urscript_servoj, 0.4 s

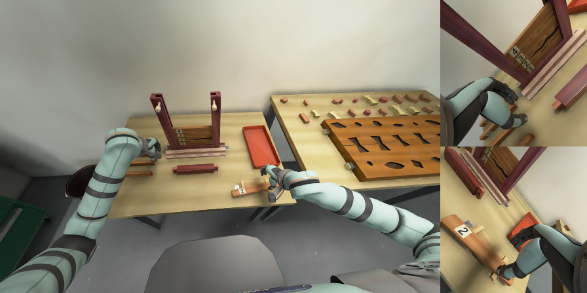R joints 13 60 -35 137 42 -86 82, 365 -228 800, 0 0 -100, 99 11 0, 49, tips 13 8 104, 18 70 105, 4 70 106. L joints 28 25 -13 115 56 -116 64, 495 201 848, -6 1 -100, -100 6 6, 30, tips 13 -18 104, 17 -61 105, 4 -61 105. Torso joints 228. Base. Camera 146 -9 1344, 60 -8 -80, -11 -99 2
servoj([0.2191, 1.0459, -0.6169, 2.3951, 0.7408, -1.5017, 1.4399]) # right
rq_move(101) # right
set_thumb([0.013, 0.008, 0.104]) # right
set_index([0.018, 0.070, 0.105]) # right
set_middle([0.004, 0.070, 0.106]) # right
servoj([0.4888, 0.4393, -0.2330, 2.0069, 0.9782, -2.0162, 1.1195]) # left
rq_move(160) # left
set_thumb([0.013, -0.018, 0.104]) # left
set_index([0.017, -0.061, 0.105]) # left
set_middle([0.004, -0.061, 0.105]) # left
set_torso([0.228])
set_base([0.000, 0.000, 0.0000])

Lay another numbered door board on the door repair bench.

servoj([0.2181, 1.0465, -0.6166, 2.3954, 0.7401, -1.5000, 1.4395]) # right
rq_move(102) # right
set_thumb([0.012, 0.008, 0.104]) # right
servoj([0.6958, 0.2542, -0.3239, 1.9131, 0.9636, -2.2160, 1.3019]) # left
set_thumb([0.013, -0.017, 0.105]) # left
set_index([0.018, -0.060, 0.105]) # left
set_middle([0.004, -0.061, 0.106]) # left
